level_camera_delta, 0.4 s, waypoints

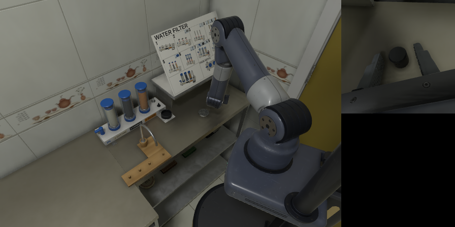R 251 816 946, 29 55 78, 94 0 -35, 52. Base. Camera 1614, -2 71 71, 100 3 0

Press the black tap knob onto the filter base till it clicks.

R501502503501500500461
